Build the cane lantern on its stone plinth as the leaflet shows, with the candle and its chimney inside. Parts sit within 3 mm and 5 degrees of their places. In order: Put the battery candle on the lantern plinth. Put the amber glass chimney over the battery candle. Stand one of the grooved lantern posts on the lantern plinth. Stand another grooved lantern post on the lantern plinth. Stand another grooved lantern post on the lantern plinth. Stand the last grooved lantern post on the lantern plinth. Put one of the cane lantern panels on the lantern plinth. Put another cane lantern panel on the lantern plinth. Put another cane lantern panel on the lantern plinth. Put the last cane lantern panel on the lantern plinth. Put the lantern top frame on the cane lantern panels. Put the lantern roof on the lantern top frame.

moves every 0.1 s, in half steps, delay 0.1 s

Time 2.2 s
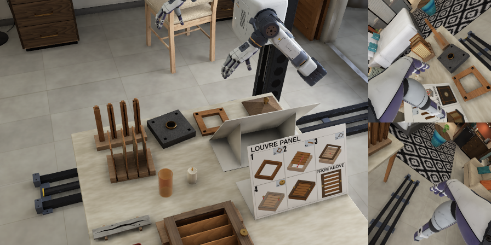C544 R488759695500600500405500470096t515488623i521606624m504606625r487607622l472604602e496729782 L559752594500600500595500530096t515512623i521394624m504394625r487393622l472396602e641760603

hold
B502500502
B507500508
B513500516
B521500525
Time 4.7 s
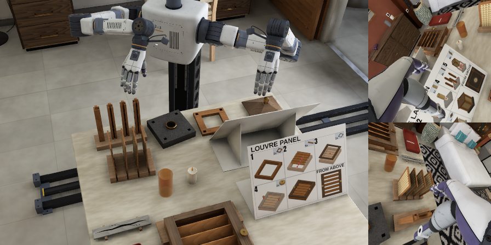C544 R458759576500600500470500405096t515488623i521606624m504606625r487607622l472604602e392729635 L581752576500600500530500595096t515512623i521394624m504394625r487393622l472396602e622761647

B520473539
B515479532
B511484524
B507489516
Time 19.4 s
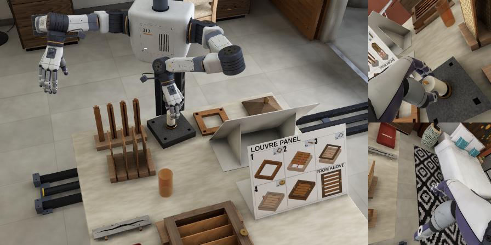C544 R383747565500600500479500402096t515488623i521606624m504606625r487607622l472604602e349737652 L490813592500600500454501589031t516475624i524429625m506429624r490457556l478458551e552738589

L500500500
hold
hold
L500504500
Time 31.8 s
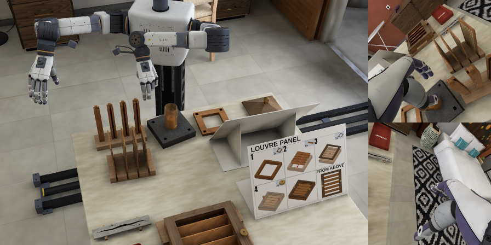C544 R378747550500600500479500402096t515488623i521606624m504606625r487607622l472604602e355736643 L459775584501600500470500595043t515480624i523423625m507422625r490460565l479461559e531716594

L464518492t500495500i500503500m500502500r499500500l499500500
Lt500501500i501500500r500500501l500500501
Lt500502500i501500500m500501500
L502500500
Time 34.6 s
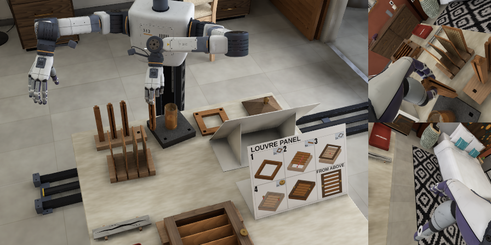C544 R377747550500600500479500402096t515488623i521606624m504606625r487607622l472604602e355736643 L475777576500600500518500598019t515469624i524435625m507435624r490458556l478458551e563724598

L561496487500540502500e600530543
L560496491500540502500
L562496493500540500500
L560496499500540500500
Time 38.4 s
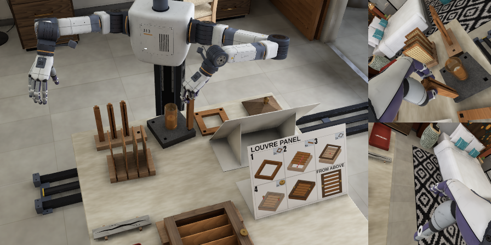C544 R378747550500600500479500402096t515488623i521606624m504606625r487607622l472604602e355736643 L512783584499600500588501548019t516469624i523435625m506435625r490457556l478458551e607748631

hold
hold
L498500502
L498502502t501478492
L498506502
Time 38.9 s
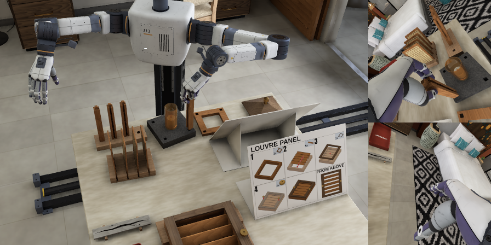C544 R378747550500600500479500402096t515488623i521606624m504606625r487607622l472604602e355736643 L512783584499600499588501548019t516469624i523435625m506435625r490457556l478458551e607748631

L500512502
L500514502
L500512500
L500512500
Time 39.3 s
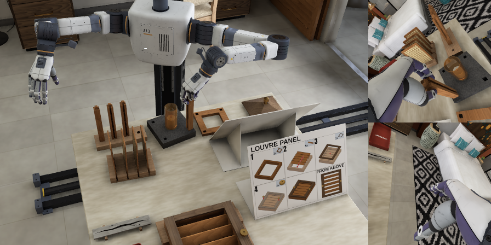C544 R378747550500600500479500402096t515488623i521606624m504606625r487607622l472604602e355736643 L512786585499600499588501548019t515469624i523435625m506435625r490457556l478458551e607749632

L500512500
L500510500
hold
hold
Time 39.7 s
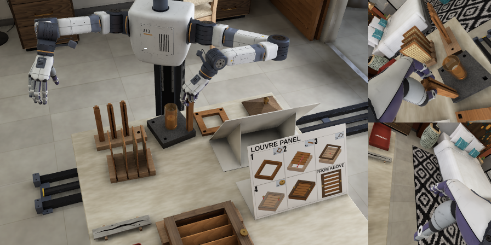C544 R378747550500600500479500402096t515488623i521606624m504606625r487607622l472604602e355736643 L512788585499600499588501548019t515469624i523435625m506435625r490457556l478458551e607749632

hold
Lt501489497i500507498m500505498
Lt500499500i500501500m500501500
Lt500502500i500498500m500498500
Lt500504500i499495500m500496500
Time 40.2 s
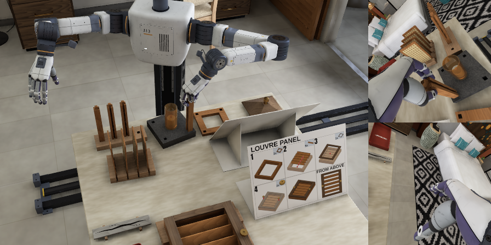C544 R378747550500600500479500402096t515488623i521606624m504606625r487607622l472604602e355736643 L512788585499600499588501548023t514471624i523434625m506433625r490457556l478458551e607749632

Lt500506500i500494500m500494500r500501502l500501501
Lt500506500r500504503l501503503
Li501498500m500498500r500501505l501502505
Lt501502500r500501504
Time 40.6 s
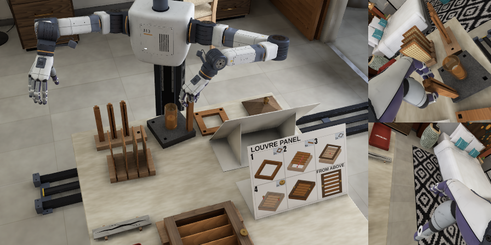C544 R378747550500600500479500402096t515488623i521606624m504606625r487607622l472604602e355736643 L512788585499600499588501548034t514477624i523429625m506428625r490460559l479461554e607749632

L500498500r500499505
Lr500501505l500499503
L500480500
L500450500r500500502l500500502
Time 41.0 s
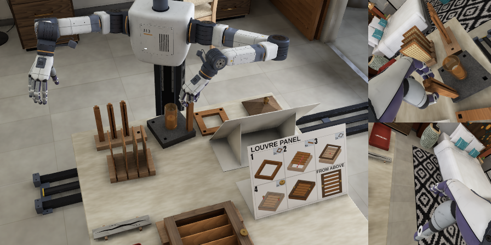C544 R378747550500600500479500402096t515488623i521606624m504606625r487607622l472604602e355736643 L512787585499600500588501548034t515477624i524429625m506429625r490460565l478460558e607749632

L492430498500502500500r500500501l500500501
L478428497
L452442493500504500500t500501500m500499500l500500501
L423462490500506500500e450458432
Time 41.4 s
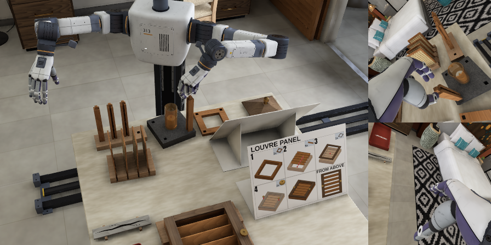C544 R378747550500600500479500402096t515488623i521606624m504606625r487607622l472604602e355736643 L507773584499600499588501547034t515478624i524429625m506429625r490460566l478460559e603744626

L399480487500506500500i500499500e434454419
L389492486500506500500l501501501e420456416
L383496486500508500500e412460418
L383496484500508500500e406462425
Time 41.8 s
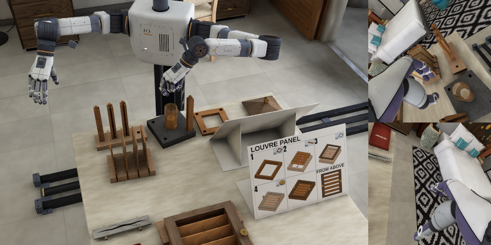C544 R377747550500600500479500402096t515488623i521606624m504606625r487607622l472604602e355736643 L486770581499600500591501542036t515478624i524428625m506428625r490460566l479461560e588736610

L381498484500508500500t500501500i500499500m500499500
L381500486500508500500
L379500486500508500500t500502500
L381500484500508502500e391482454
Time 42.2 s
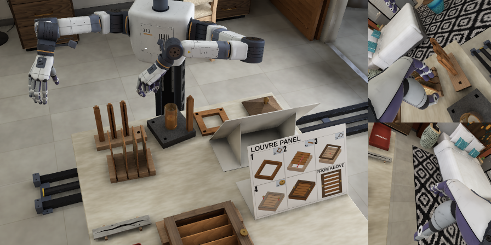C544 R378747550500600500479500402096t515488623i521606624m504606625r487607622l472604602e355736643 L463770579500600500593500537038t515479624i524427625m506427625r490460566l479461560e567730597

L383502484500508502500i500499500m500499500
L389504486498508502500
L395508487498506500500
L403512487498506500500e405502483
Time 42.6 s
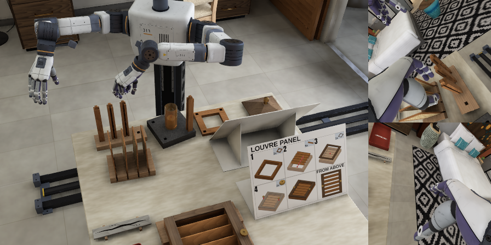C544 R378747550500600500479500402096t515488623i521606624m504606625r487607622l472604602e355736643 L440771576500600501595500532039t515480624i524426625m506426625r490460566l479461560e545729590

L419522490e421508488
L440534493500504502500e441514491
L464534496
L484520497
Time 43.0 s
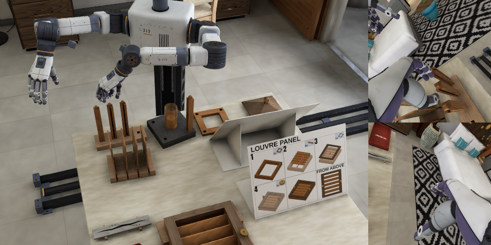C544 R377747550500600500479500402096t515488623i521606624m504606625r487607622l472604602e355736643 L427776575500600501596500529040t515480624i524426625m506426625r490460566l479461560e532731588

hold
hold
hold
L502520500t500499500i500501500m500501500
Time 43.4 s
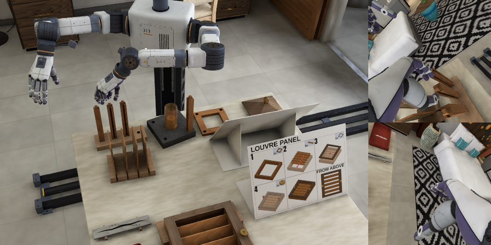C544 R378747550500600500479500402096t515488623i521606624m504606625r487607622l472604602e355736643 L426777574500600500596500529040t515480624i524426625m506426625r490460566l479461560e532731588

L502540500t500500501i500501500
L500554500t501494499i500503499m500503499r500500499l500500499
L500550498t500496500i500505500m500505500r499500500
L500542500t500488500i500511500m500512500r499500500
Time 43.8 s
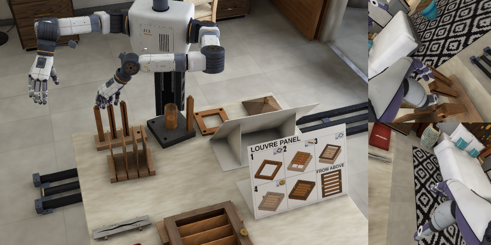C544 R378747550500600500479500402096t515488623i521606624m504606625r487607622l472604602e355736643 L427787574500600501596500530031t515476624i524430625m506430625r490460566l479461559e532736587

L500532500i500510501m500511501r500500501
L500520502t500491500i500505500m500505500
Lt500497499m500502499
Lt501487496i499506498m500506497r500499498l500499499
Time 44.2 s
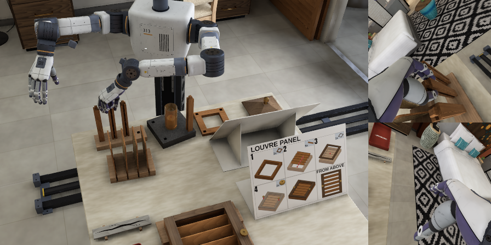C544 R378747550500600500479500402096t515488623i521606624m504606625r487607622l472604602e355736643 L427790574500600500596500529021t515471625i524436626m506436626r490460566l479461559e532738586

Lt502479492i498511496m499511495r500500497l501500497
Lt503475491i498513496m499512495r500500497l501500497
L500484500t503475491i498514496m499514495r500500497l501499497e500482504
L500456500r500500497l501499498e498472506
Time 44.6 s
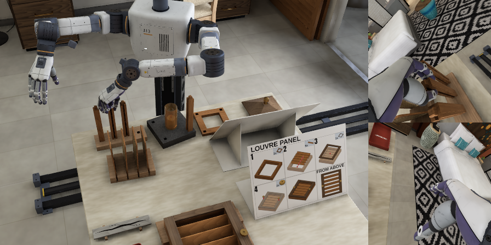C544 R378747550500600500479500402096t515488623i521606624m504606625r487607622l472604602e355736643 L427790574500600501596500529018t515470624i524437625m506437625r490460563l479461556e532737587

L501436518498508500500r500500497l500500498
L507442550500522498500r500500497l500500498
L514462569500530498500
L516480569500530500500r500499497l500499498
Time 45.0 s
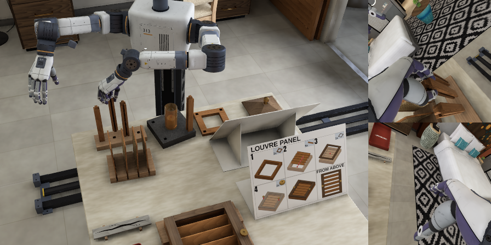C544 R378747550500600500479500402096t515488623i521606624m504606625r487607622l472604602e355736643 L428779582500600500598500518018t515470624i524437626m506438626r490460559l479460553e534733588

L519492565500530502500
L530496567502534500500e526506501
L543496564502538500500r500499499l500499499
L555496557500540500500
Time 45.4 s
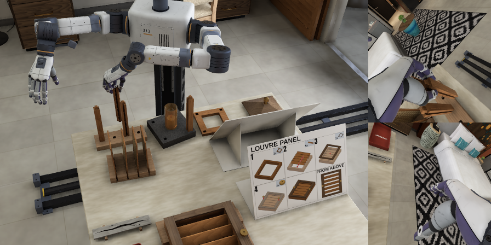C544 R377747550500600500479500402096t515488623i521606624m504606625r487607622l472604602e355736643 L434778595500600500600500495018t515470624i524437626m506438626r490459557l478459552e540734588

L567496551500542500500
L574496542502540500500r499499499
L578496536502538500500
L578496530502536500500e559524511
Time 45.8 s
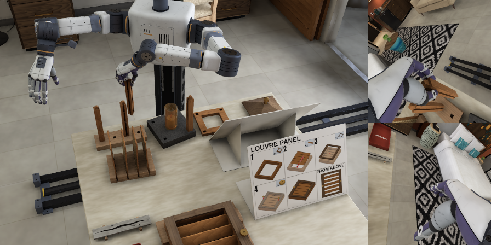C544 R378747550500600500479500402096t515488623i521606624m504606625r487607622l472604602e355736643 L448777604499600500595501468018t515470624i524437626m506438626r490458556l478458551e551740588

L579496526502536500500e555522513
L581496524502538498500e557522515
L585496524500538498500e553524517
L589496523500540500500e555524521
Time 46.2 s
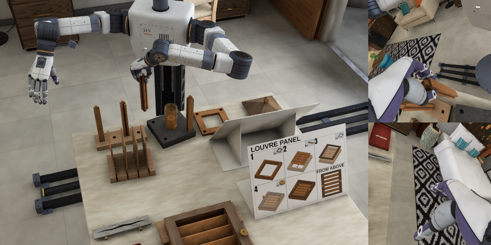C544 R378747550500600500479500402096t515488623i521606624m504606625r487607622l472604602e355736643 L464776609499600500584501445018t515470624i524437626m506438626r490458556l478458551e562745591

L591496521502540500500e559520525
L593496517502540498500
L589496511502538498500
L576496506502534498500
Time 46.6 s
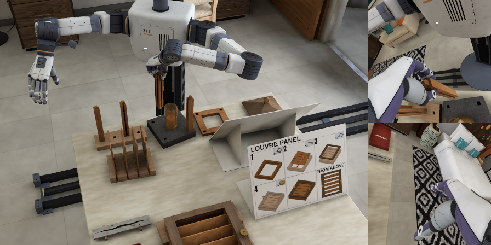C544 R378747550500600500479500402096t515488623i521606624m504606625r487607622l472604602e355736643 L482776613499600500566501425018t515470624i524437626m506438626r490458556l478458551e574749597

L568502500502530498500
L568514496500530498500
L558528497500524498500e533516522
L538542498500514500500e525516519
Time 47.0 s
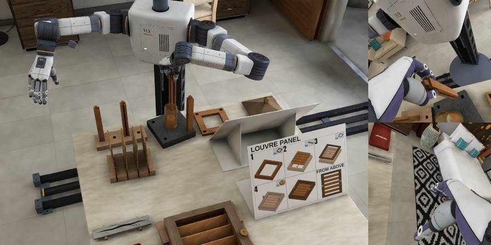C544 R378747550500600500479500402096t515488623i521606624m504606625r487607622l472604602e355736643 L495778613499600501550501413018t515470624i524437626m506438626r490458556l478458551e581752601

L516538499502506500500
L504522500
hold
hold
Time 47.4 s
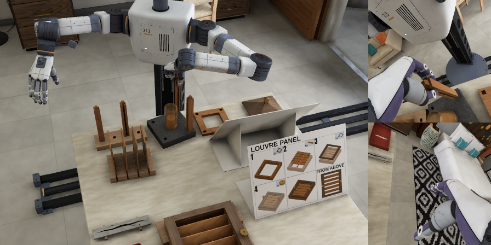C544 R378747550500600500479500402096t515488623i521606624m504606625r487607622l472604602e355736643 L497783613499600502547502412018t515470624i524437626m506438626r490458556l478458551e583754602

L500500500
hold
L498502498
L498504498
L498506500
L500510500
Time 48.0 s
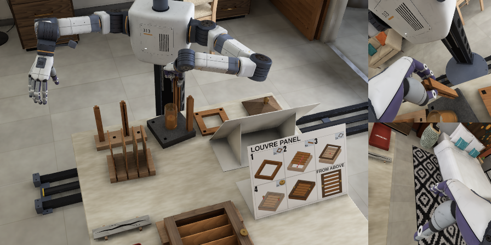C544 R378747550500600500479500402096t515488623i521606624m504606625r487607622l472604602e355736643 L497784613499600502548502412018t515470624i524437626m506438626r490458556l478458551e583755602

L500512500
L500512500
L500512500
L500512500
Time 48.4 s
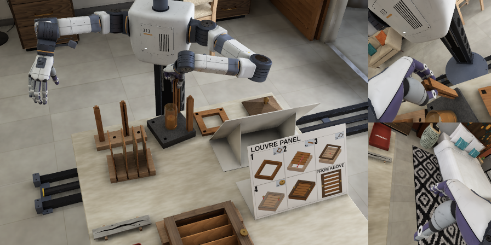C544 R378747550500600500479500402096t515488623i521606624m504606625r487607622l472604602e355736643 L497786613499600502548502412018t515470624i524437626m506438626r490458556l478458551e583756602

L500512500
hold
hold
hold
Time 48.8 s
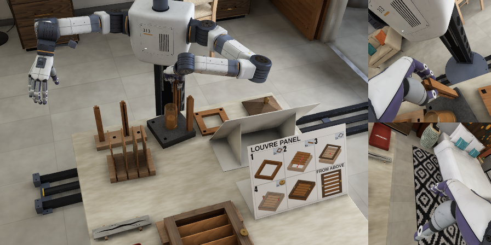C544 R378747550500600500479500402096t515488623i521606624m504606625r487607622l472604602e355736643 L497788613499600502548502412018t515470624i524437626m506438626r490458556l478458551e583757603

Lt501487496i499507498m500506497
Lt500499500i500501500m500501500
Lt500502500i500498500m500498500
Lt500504500i500496500m500496500
Lt500507499i500491499m500491499r500501502l500501501
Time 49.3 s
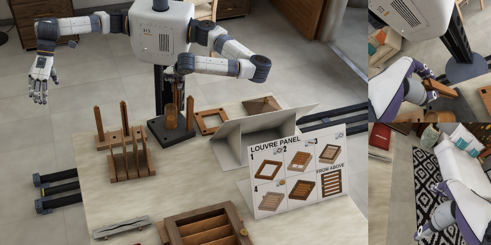C544 R378747550500600500479500402096t515488623i521606624m504606625r487607622l472604602e355736643 L497788613499600501548502412023t515473625i524435626m506435626r490458556l478458551e583757603

Lt500507500r500501504l500502504
Lt500503500i500496500m500495500l500501503
Lm500499500r500501506l501501506
hold
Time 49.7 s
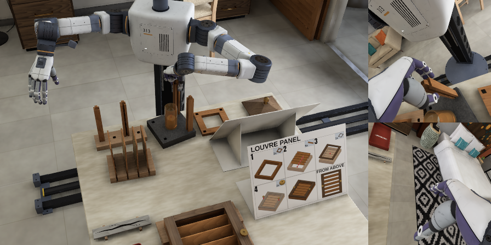C544 R378747550500600500479500402096t515488623i521606624m504606625r487607622l472604602e355736643 L497788613499600501548502412036t515479624i524428625m506428625r490459560l478460555e583757603

L500496500r500501505l501501504
L500480500r500500502
L500454500
L494434498500498500500
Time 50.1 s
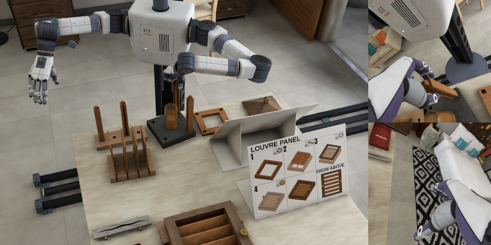C544 R378747550500600500479500402096t515488623i521606624m504606625r487607622l472604602e355736643 L497785612499600501548502412035t515478624i524428626m506428625r490460566l479461559e583755602

L486428493500490500500r500500501e481464489
L473444483500482498500e479464487
L457464474500470500500
L446482467500464500500
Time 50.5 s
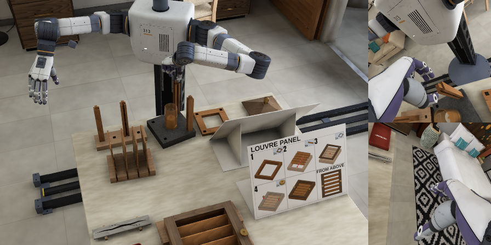C544 R378747550500600500479500402096t515488623i521606624m504606625r487607622l472604602e355736643 L493773610500600501555501416035t515478624i524428626m506428625r490460566l479461559e579749600

L444490465500460500500
L444492465498460500500t500501500i500499500
L442494465498460500500
L442496465498460500500m500499500
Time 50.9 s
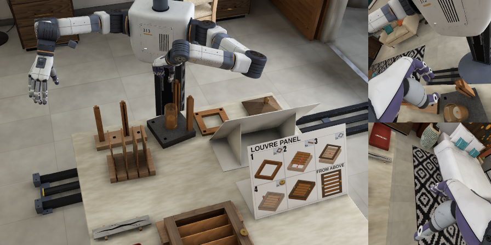C544 R378747550500600500479500402096t515488623i521606624m504606625r487607622l472604602e355736643 L482771604500600501575501434036t515478624i524428626m506428625r490460566l479461559e573746597

L442498465500460500500e477480489
L444498465500460502500
L444500467498460500500
L444500467498460500500i500499500
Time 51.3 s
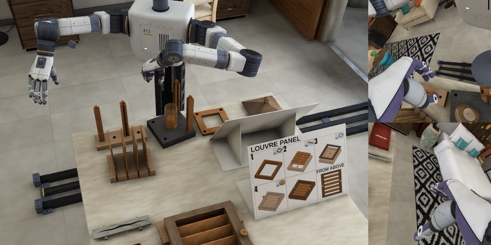C544 R378747550500600500479500402096t515488623i521606624m504606625r487607622l472604602e355736643 L469770596500600501592500461037t515479624i524427626m506427625r490460566l479461559e568743594

L442500467498460500500
L442500465498460502500t500501500m500499500
L442502465498460500500
L444504465500460500500e462470492
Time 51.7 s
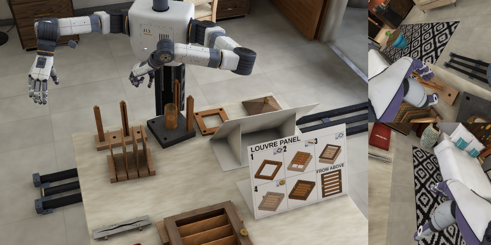C544 R378747550500600500479500402096t515488623i521606624m504606625r487607622l472604602e355736643 L459770590500600500599500484038t515479624i524427626m506427625r490460566l479461559e561739592

L442504465500460500500
L442508465498460500500t501501500i500499500
L442512465498460500500
L450520469498464500500
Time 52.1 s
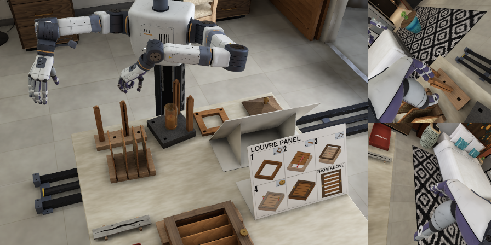C544 R378747550500600500479500402096t515488623i521606624m504606625r487607622l472604602e355736643 L447772583500600500599499511039t515480624i524426626m506426625r490460566l479461559e551733590

L459532476500470500500
L473534483498480502500
L488520493
hold
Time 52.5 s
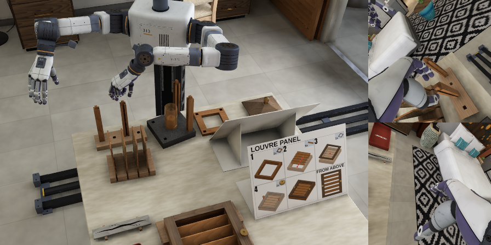C544 R377747550500600500479500402096t515488623i521606624m504606625r487607622l472604602e355736643 L440777578500600500596500529040t515480624i524426626m506426625r490460566l479461559e546733589

L500500500500500500500
hold
L500500500
L500504500t500499500i500502500m500501500
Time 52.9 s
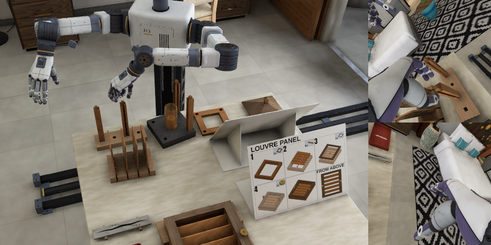C544 R378747550500600500479500402096t515488623i521606624m504606625r487607622l472604602e355736643 L440777578500600500596500529040t515480624i524426626m506426625r490460566l479461559e546733589

L502520500i500501500
L502540500e500508498
L500550500t500494499i500503499m500503499r500500499e500514496
L500550500t500496500i500506500m500505500r500500499
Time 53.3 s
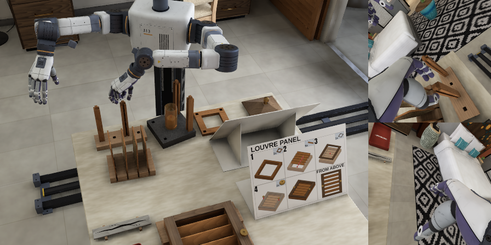C544 R378747550500600500479500402096t515488623i521606624m504606625r487607622l472604602e355736643 L440783578500600500596500529036t515478624i524427625m506428625r490460566l479461559e546734589

L500542502t500489500i500512500m500512500r501500500
L500534500t500491500i500511500m500511500r500500501
L500518500t500498499i500502499m500501499r500500501
Lt501489497i499504498m500503498r500499498l500500498
